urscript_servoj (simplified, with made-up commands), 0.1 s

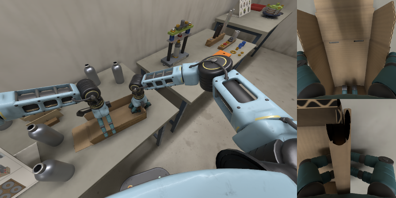R joints 86 21 -113 82 -90 66 -41, 491 -77 -4, 0 0 -100, 21 -98 0, 7, tips 19 -13 108, 19 10 106, -19 11 106, -19 -12 107. L joints 94 34 -111 103 -90 71 77, 445 111 55, 0 0 -100, 99 16 0, 112, tips 19 94 113, 19 -94 113, -19 -95 112, -19 96 112. Torso joints 661. Base. Camera 124 -21 574, 59 -18 -79, -28 -96 0
right: servoj([1.5094, 0.3598, -1.9689, 1.4260, -1.5651, 1.1487, -0.7070])
right: rq_move(239)
right: set_thumb([0.019, -0.013, 0.108])
right: set_index([0.019, 0.010, 0.106])
right: set_middle([-0.019, 0.011, 0.106])
right: set_ring([-0.019, -0.012, 0.107])
left: servoj([1.6449, 0.5921, -1.9417, 1.7920, -1.5784, 1.2350, 1.3457])
left: rq_move(0)
left: set_thumb([0.019, 0.094, 0.113])
left: set_index([0.019, -0.094, 0.113])
left: set_middle([-0.019, -0.095, 0.112])
left: set_ring([-0.019, 0.096, 0.112])
set_torso([0.661])
set_base([0.000, 0.000, 0.0000])

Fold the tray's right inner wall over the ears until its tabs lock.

right: servoj([1.5371, 0.3598, -1.9877, 1.4412, -1.5433, 1.1468, -0.7013])
right: rq_move(229)
right: set_thumb([0.019, -0.016, 0.108])
right: set_index([0.019, 0.013, 0.106])
right: set_middle([-0.019, 0.013, 0.105])
right: set_ring([-0.019, -0.014, 0.106])
left: servoj([1.6460, 0.5929, -1.9415, 1.7938, -1.5785, 1.2354, 1.3467])
left: set_thumb([0.019, 0.095, 0.112])
left: set_index([0.019, -0.098, 0.109])
left: set_ring([-0.019, 0.093, 0.113])
set_base([0.000, 0.000, 0.0004])
